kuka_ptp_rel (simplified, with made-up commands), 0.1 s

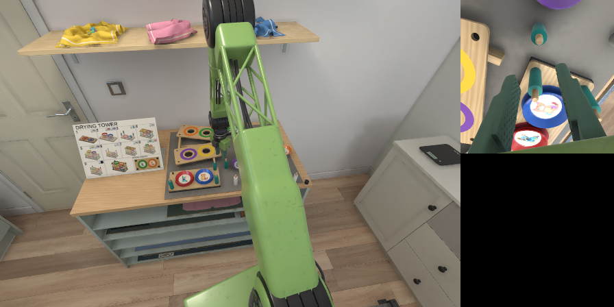R joints 9 50 114 0 17 59, 782 -112 117, 0 0 -100, -93 -38 0, 40. Torso joints 816. Base. Camera 15 162 921, 66 -28 -69, -39 -92 0

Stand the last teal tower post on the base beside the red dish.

PTP_REL {A1 0.67, A2 0.39, A3 -0.26, A4 0.20, A5 -0.08, A6 0.81}
